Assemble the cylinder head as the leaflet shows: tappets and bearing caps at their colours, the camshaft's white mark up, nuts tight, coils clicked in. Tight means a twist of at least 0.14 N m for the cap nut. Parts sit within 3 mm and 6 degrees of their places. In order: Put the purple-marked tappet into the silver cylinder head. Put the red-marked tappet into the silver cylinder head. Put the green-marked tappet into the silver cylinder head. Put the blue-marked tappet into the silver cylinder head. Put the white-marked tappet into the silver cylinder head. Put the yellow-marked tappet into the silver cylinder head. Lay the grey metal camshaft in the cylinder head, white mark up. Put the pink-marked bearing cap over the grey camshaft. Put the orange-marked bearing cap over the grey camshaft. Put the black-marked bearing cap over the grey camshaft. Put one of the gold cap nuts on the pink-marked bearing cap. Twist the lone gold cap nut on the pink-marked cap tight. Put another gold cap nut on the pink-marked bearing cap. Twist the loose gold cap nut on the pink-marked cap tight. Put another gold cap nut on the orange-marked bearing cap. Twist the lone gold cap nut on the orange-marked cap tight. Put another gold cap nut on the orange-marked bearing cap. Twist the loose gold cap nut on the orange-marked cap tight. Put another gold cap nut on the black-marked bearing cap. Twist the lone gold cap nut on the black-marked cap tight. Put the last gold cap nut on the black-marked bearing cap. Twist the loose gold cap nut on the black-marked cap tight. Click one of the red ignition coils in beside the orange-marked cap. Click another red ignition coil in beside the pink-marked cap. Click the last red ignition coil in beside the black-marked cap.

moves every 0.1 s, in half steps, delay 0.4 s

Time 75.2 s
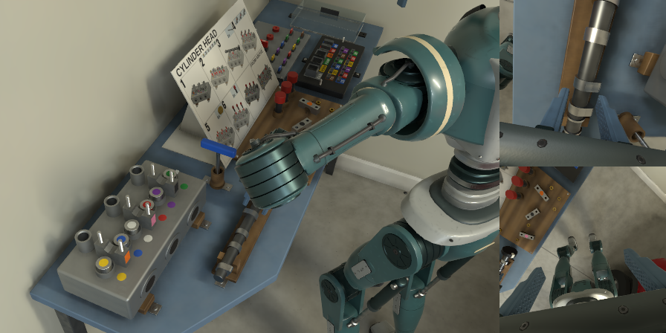C546 R609635520499600500588501547110e681592542 L519725432480598507410479538038e516627368

L492508504514500532500
L494506504512500532500
L496504505512500527500e478544564
L499502504509500516500
hold
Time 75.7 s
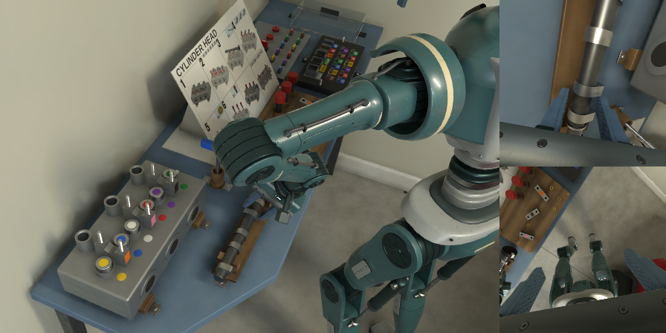C546 R609635520499600500588501547110e681591542 L518728432452586519421449533038e507629381

hold
L500500500500500500462
hold
hold
hold
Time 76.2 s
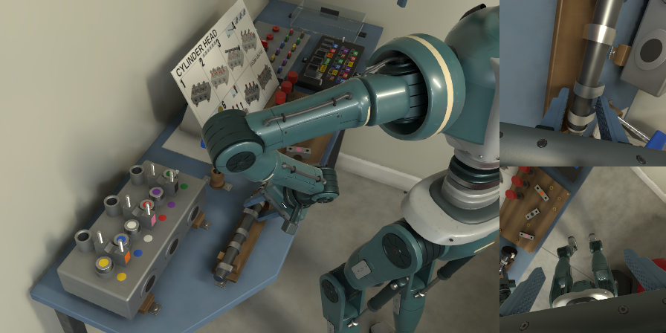C546 R609635520499600500588501547110e681592542 L518729432439575525430434529038e502637394

hold
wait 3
L501494498494500487500
L501490498488500475500
L501484496485500470500
Re498500499 L503476499485500470500e537454428
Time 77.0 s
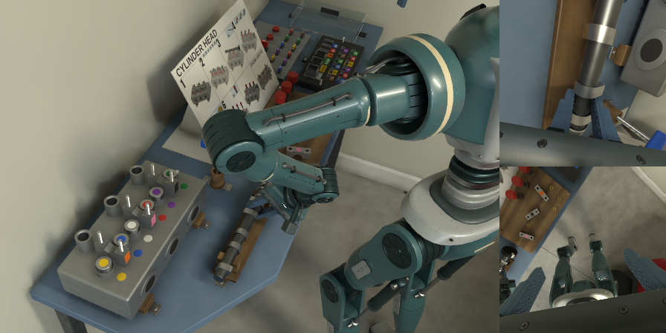C546 R609635520499600500588501547110e681592542 L518729432439575525430434529023e502637394

L504470501488500468500e538458439
Re500500500 L502466501489500469500e534462450
L497460501491500471500e532464456
L492452499491500471500e535472459
L485424499493498478500
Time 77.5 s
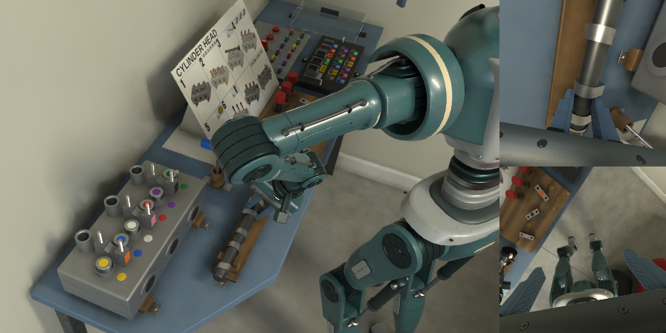C546 R609635520500600499588501547110e681592542 L518729432458590515417456535023e507628380

L475410498495498484500
L472412497496500488500
L464420494496500488500
L456424493494500487500
L448426491494500487500e518500485
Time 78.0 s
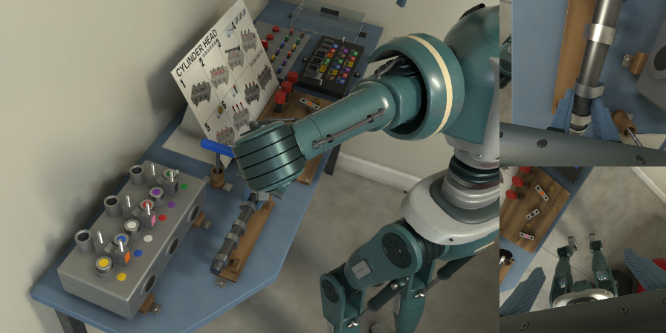C546 R609635520500600500588501547110e681591542 L517719431485599505409484538023e516620369

L440430490494498487500
L434434488494498487500
L427442485494498487500
L423452484494500487500
L419464485493498489500
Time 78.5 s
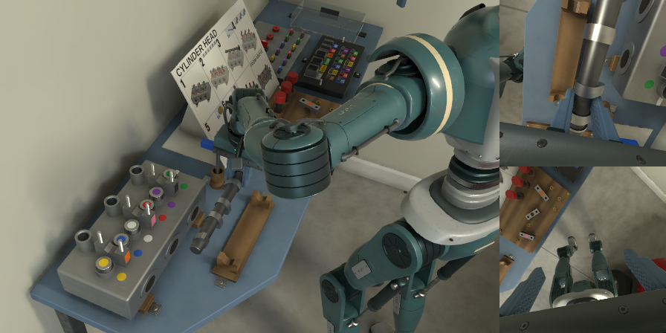C546 R609635520500600499588501547110e681592542 L507700429499600500408499539023e523615362

L417476484493498489500
L415490484493498489500
L417498484493500489500
L427502485494500492500
L441500488496498494500
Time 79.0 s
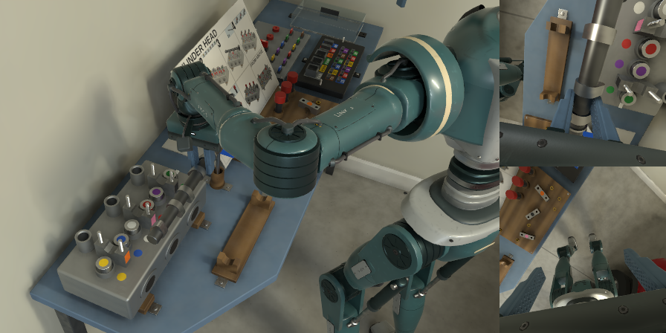C546 R609635520500600500588501547110e681592542 L487689426512599495409513539023e519617366

L455500491496498494500
L468498493
L484494497
hold
hold
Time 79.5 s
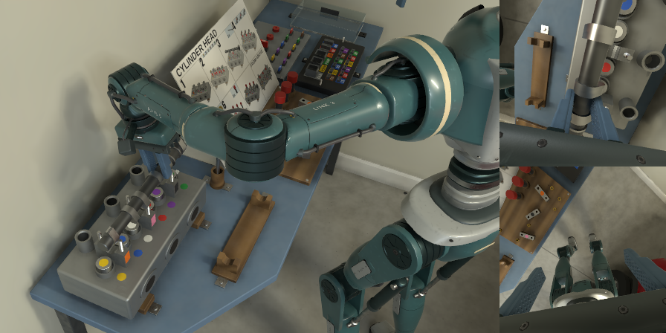C546 R609635520500600500588501547110e681592542 L466690422522597491410524538023e509622377

hold
L500488500
hold
L502496501
L503510499499500497500
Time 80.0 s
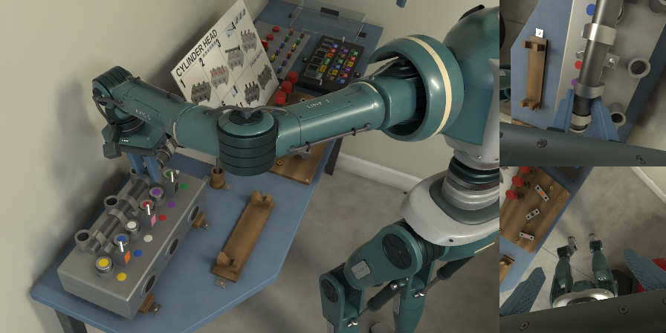C546 R609635520500600500588501547110e681592542 L462692421523597490411525537023e507624380

L503520499
L503522499
L502518501
L502514501
L502512501
